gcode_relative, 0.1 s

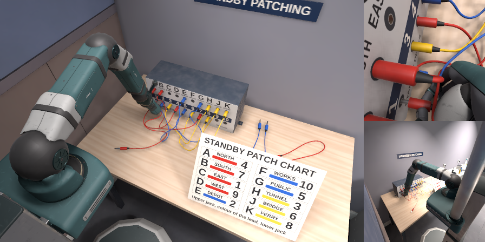R 671 123 52, 62 56 -56, -14 -62 -77, 2, tips 16 34 107, 19 57 108, 6 46 63. Base. Camera -69 -433 963, 58 30 -76, 42 -91 -5

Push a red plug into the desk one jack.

G91 G1 X0.5 Y0.0 Z-0.3 A0.4 B-0.7 C-0.3 S0.4
